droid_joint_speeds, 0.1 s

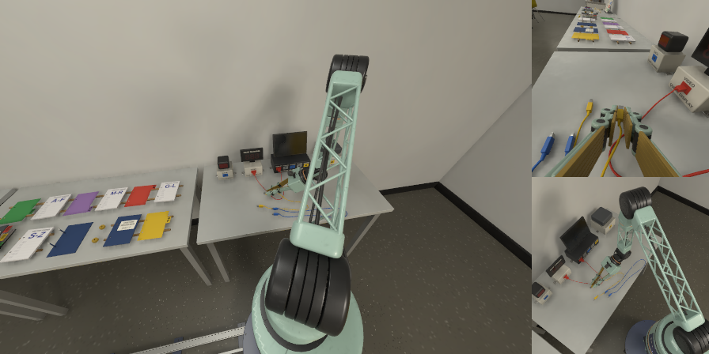R joints 73 65 116 -101 -51 -1, 450 -487 60, 69 38 -62, 48 -88 0, 14. Torso joints 276. Base. Camera 29 143 911, 42 -59 -69, -81 -59 0

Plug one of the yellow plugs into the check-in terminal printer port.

[0.28, -0.07, 0.11, 0.71, -0.03, -0.02, 0.96, 0.000, 0.000, 0.000, 0.00]
